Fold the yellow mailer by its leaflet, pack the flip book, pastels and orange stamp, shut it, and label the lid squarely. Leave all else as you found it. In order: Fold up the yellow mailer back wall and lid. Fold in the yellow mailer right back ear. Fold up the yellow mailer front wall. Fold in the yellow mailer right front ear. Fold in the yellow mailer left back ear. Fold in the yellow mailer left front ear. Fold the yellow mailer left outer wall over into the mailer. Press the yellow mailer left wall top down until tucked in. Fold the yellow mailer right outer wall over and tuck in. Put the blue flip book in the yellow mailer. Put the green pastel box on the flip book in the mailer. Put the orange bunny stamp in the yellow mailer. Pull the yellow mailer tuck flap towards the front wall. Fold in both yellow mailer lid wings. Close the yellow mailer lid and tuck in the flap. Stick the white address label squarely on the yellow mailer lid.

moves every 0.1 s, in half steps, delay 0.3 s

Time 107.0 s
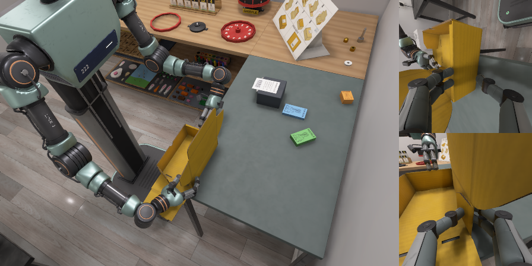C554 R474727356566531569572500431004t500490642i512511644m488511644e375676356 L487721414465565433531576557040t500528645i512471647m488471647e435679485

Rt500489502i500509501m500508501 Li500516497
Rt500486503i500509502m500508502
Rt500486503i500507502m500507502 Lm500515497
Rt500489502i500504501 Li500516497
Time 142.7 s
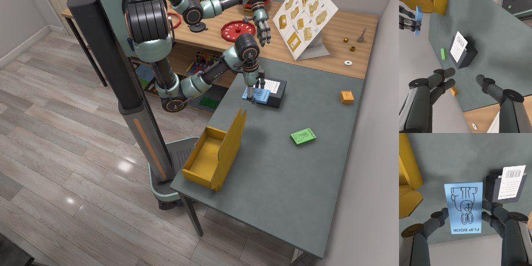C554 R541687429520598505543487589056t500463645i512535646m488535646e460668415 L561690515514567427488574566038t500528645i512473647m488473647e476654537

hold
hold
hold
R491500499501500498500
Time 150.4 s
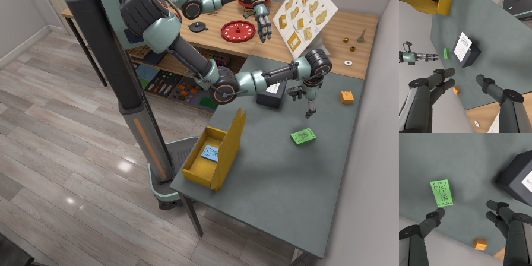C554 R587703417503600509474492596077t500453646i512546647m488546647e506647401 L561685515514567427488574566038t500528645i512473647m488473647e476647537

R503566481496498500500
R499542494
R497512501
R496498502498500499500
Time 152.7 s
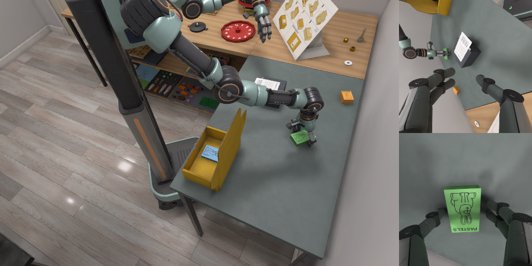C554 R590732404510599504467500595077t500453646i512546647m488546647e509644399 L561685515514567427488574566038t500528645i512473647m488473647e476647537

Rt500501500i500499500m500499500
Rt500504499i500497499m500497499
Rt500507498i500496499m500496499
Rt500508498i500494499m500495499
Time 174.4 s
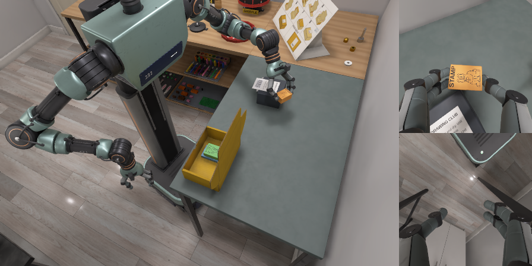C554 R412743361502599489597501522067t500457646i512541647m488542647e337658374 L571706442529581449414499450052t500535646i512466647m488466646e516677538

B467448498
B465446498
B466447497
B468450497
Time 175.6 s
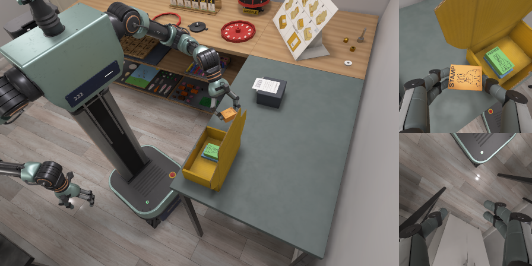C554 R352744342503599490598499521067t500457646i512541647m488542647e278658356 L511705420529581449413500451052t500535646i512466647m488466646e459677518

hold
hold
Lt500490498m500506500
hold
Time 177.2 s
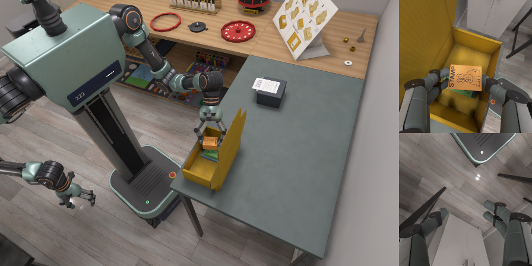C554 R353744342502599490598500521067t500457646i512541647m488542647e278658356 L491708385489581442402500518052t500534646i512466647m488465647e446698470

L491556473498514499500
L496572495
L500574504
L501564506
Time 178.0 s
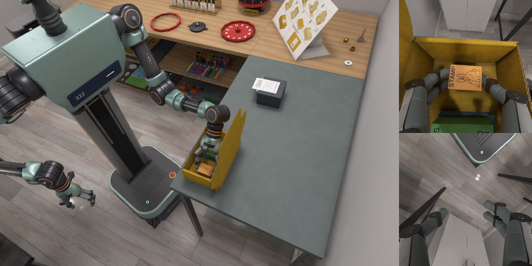C554 R353744342502599490598500521067t500457646i512541647m488542647e278658356 L486728367474581447410500544052t500534646i512466647m488465647e442695448

Lt500503500i500496500m500496500
Lt500504500i500495500m500495500
Lt500506500i500494500m500492500
Lm500491500
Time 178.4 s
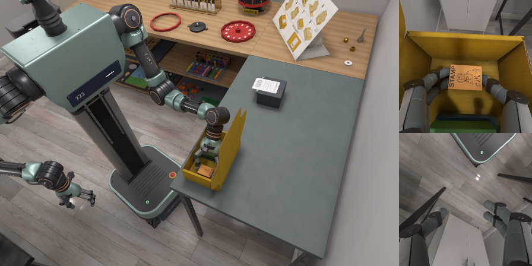C554 R353744342502599490598500521067t500457646i512541647m488542647e278658356 L486730367474581447410500544055t500537646i512464647m488465647e441695449

Lt500503500m500491500
Lm500493500
hold
hold
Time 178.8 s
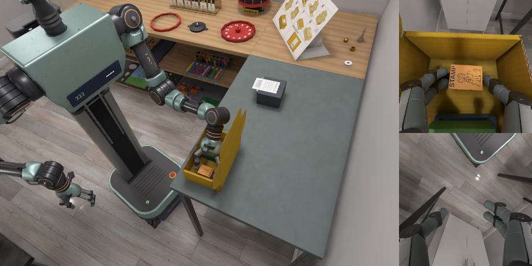C554 R353744342502599490598500521067t500457646i512541647m488542647e278658356 L486730367474581447410500544066t500542646i512459647m488459646e441695449

R538474496515506495500t500504500i500496500m500496500 L499456502
R575448491531514492500t500512500i500488500m500488500 L500414504t500496500i500504500m500502501
R590436486539516492500t500512500i500488500m500488500 L501398513496502502500t500488500i500512500m500512500
R590438486539516492500t500512500i500488500m500488500 L503402525488502507500t500488500
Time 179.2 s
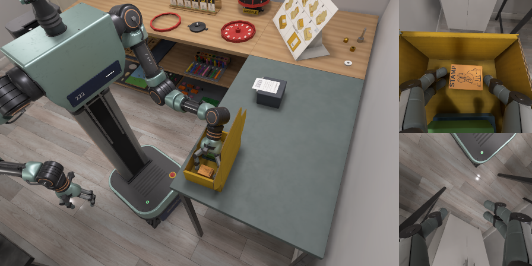C554 R354743342502600491598499520067t500457646i512541647m488541647e278658356 L486730367474581447410500544069t500543646i512458647m488455646e441695449

R590436489537516490500t500512500i500488500m500488500 L505404548481504511500t500488500i500512500m500512500
R587438494537516490500t500512500i500488500m500488500 L505412567474506514500t500488500i500513500m500512500
R590438493537516490500t500506498i500495499m500495499 L505414574470506517500t500488500i500512500m500512500
R589438491537516490500t500503500i500497500m500497500 L503414573469506518500t500494500i500506500m500512500
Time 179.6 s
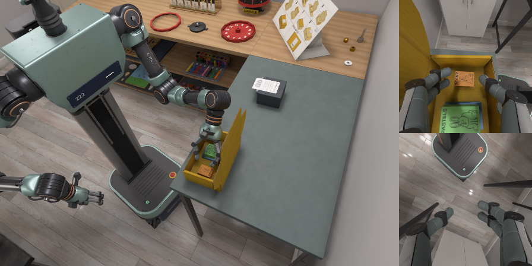C554 R373730339509598518599490507041t500471646i512529647m488529647e288662342 L487709370472577443410500544049t500532646i512468647m488464647e446694450

R589440488537516490500t500505499i500496499m500496499 L504414571471506519500m500501500
R589440488537516490500t500513496i500490497m500490497 L503418566472506518500t500490496i500508497m500507498
R587440489537516490500t500502500i500498500m500498500 L502448542482504513500t500498500i500503500m500504500
R586442488537514490500t500506498i500495499m500495499 L500482514t500495499i500504499m500505499
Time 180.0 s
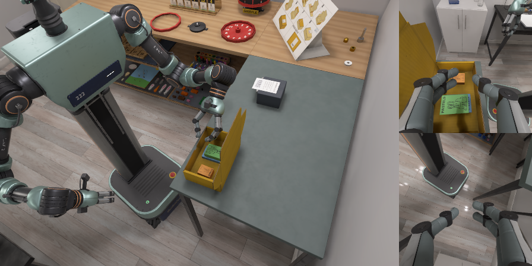C554 R393717337519589542598483491025t500479645i512521646m488521646e306679341 L487690385461560430412500548026t500521646i512479647m488477647e458693472

R585442486537514490500t500494503i500503502m500503502 L499496502496500502500t500492497i500507498m500508498
R587440487539514492500t500495502 Lt500502501i500499501m500501501
R583442489539514492500 Li500497501m500499501
R587440489539514492500
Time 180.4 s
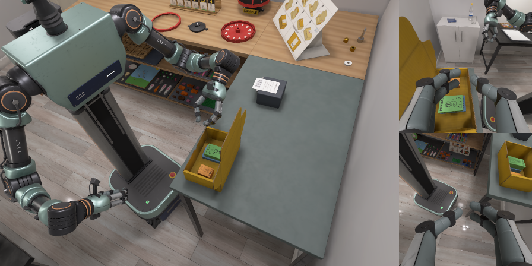C554 R413704335530571563595482475011t500487643i512515645m488515645e328688339 L487680393456550425414499550016t500516645i512484646m488482646e465687488

R587440489539514492500i500501500
R585440490539514492500
R586440488540516490500 Lt500501500
R587440489540516490500
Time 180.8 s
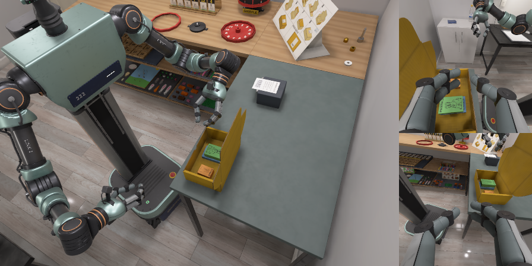C554 R432690333540549577591487461019t500481646i512517647m488517647e349688337 L488680392456549425413499550019t500518645i512483647m488482646e465687489

R584442492537514490500
R576446492534512491500
R546466494520508494500
R515486498508504498500
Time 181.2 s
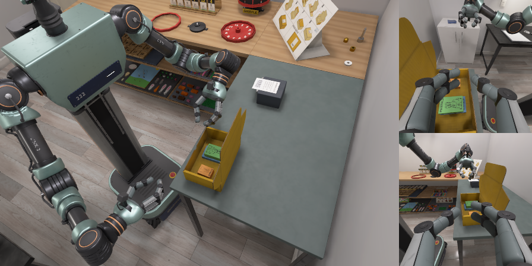C554 R452677331551521583586495449020t500481646i512518647m488517647e364685336 L488681392456549425413499550020t500519646i512482647m488482647e465687489

hold
hold
hold
R499500502
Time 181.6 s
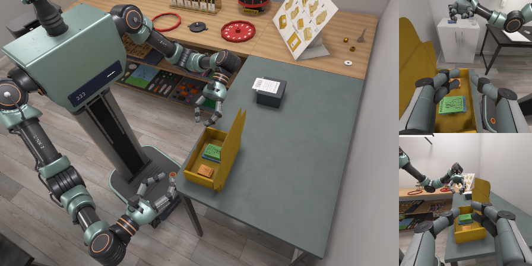C554 R461671330555508583583500445020t500481646i512518647m488517647e372682336 L488681393456549425413499550020t500519646i512482647m488482647e465687489

hold
R499500502
L497498501
hold
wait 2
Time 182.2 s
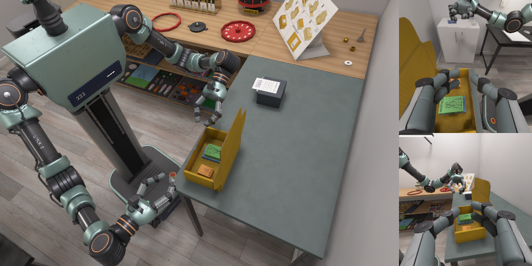C554 R461671330556509583583499444020t500481646i512518647m488517647e372682336 L488681392456549425413499550020t500519646i512482647m488482647e465687489

B504501505
B514502519
B528505537
B538507550
B540507552
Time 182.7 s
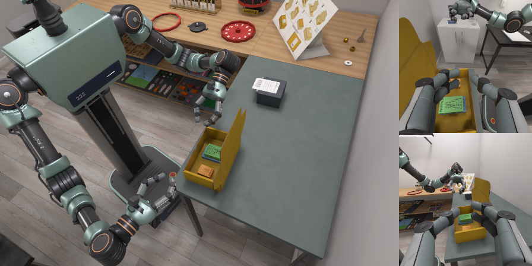C554 R461671330555509583583499445020t500481646i512518647m488517647e373682336 L488680393456549425413499550020t500519646i512482647m488482647e465687489

B534506545
B521504528
hold
hold
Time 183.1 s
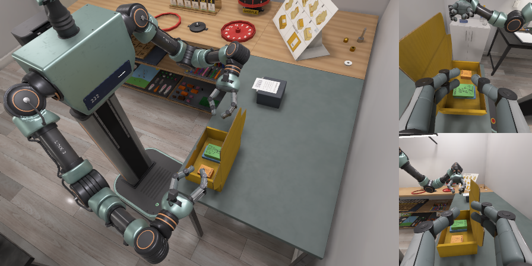C554 R488672336544508589590500456020t500481646i512518647m488517647e399682331 L506681401466549420407499538020t500519646i512482647m488482647e470687494

R486494500
hold
hold
hold
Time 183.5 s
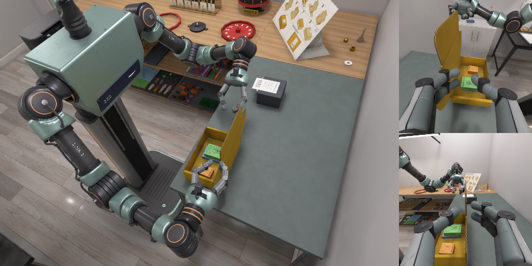C554 R497671340539509592592499461020t500481646i512518647m488517647e409682330 L512680407470549418406499533020t500519646i512482647m488482647e472687498

hold
hold
hold
hold
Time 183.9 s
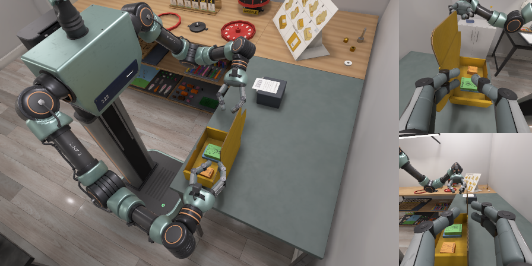C554 R497672339539509591592500460020t500481646i512518647m488517647e409682330 L512681406470549418406499533020t500519646i512482647m488482647e472687497

R485498498500502500500 L518478509477506507500
R473496494500504500500 L539458518455510514500
R477496495 L555456514448510519500
L559466500449510520500
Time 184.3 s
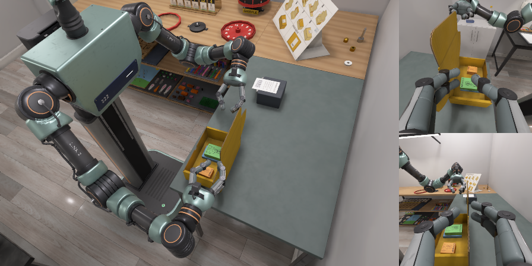C554 R497671340539509591592499460020t500481646i512518647m488517647e409682330 L512680406470549418406499533020t500519646i512482647m488482647e472687497

L538482493468506513500
R498500499 L512494496
hold
hold
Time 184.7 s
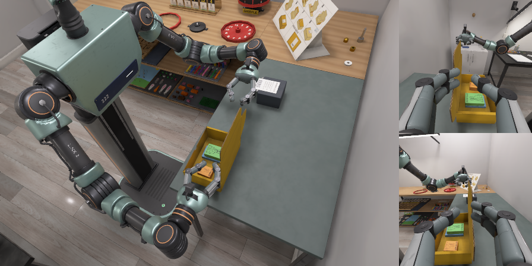C554 R493671339541509591591499459020t500481646i512518647m488517647e404684329 L522672408460514410409501541020t500519646i512482647m488482647e477684495

hold
hold
hold
R499498497 L498498499
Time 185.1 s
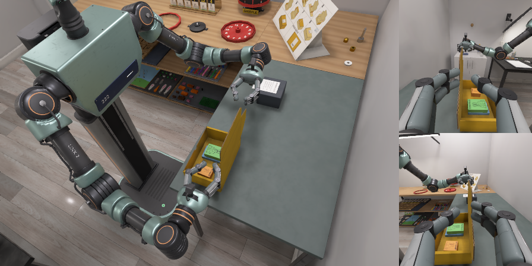C554 R493671339541509591591499459020t500481646i512518647m488517647e404684329 L524671408459509409409501541020t500519646i512482647m488482647e478684494

hold
hold
hold
R508498517t500503499i500498499m500498499 L493498481t500498500i500501500m500501500
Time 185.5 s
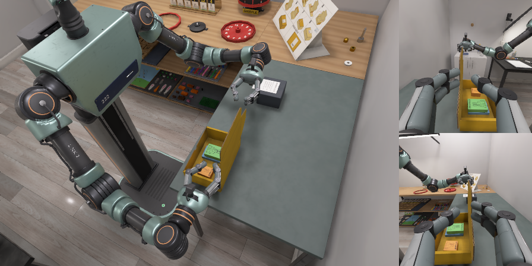C554 R493671338541509591591499459020t500481646i512518647m488517647e404684329 L524671408459509409409501541020t500519646i512482647m488482647e478684494

R520498532t500506498i500496499m500496499 L488498464501500503500t500494498i500504499m500504499
R527498539501500503500t500502500i500499500m500498500 L486498455501498503500t500498500i500501500m500501500
R527498539t500503499i500497499m500497499 L486498455t500495498i500504499m500504499
R525498539502498501500t500498501i500501501m500501501 L485498457502498501500t500502501i500500501m500500501
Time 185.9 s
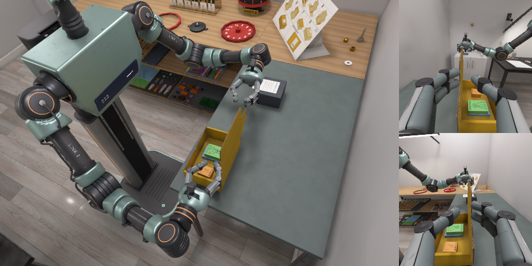C554 R495671341541509591591499459018t500482645i512517646m488517646e405684329 L523671405459509409409501541019t500518645i512482647m488482646e478684492

R522496536502498501500t500502501i500497501m500497501 L487496461t500498501i500503501m500503501
R512496522t500503501i500497501m500497501 L492496476t500498501i500504500m500504500
Rt500504500i500495500m500495500 L494498491t500496500i500506500m500505500
R497500501t500505500i500494500m500494500 Lt500495500i500506500m500506500
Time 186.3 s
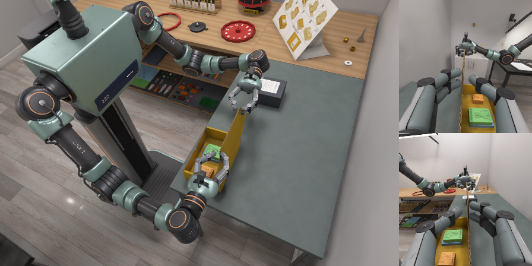C554 R501671349540508591592501460014t500485645i512515646m488515646e410685335 L521671395460509409408499540014t500515645i512485646m488485646e476687484

Rt500505500i500494500m500494500 Lt500495500i500505500m500505500
Rt500505500i500494500m500494500 L499498502t500495500i500506500m500505500
Rt500501499i500499499m500498499 Lt500495500m500503500
Rt500509495i500493496m500493496 Lt500492496i500507497m500507497
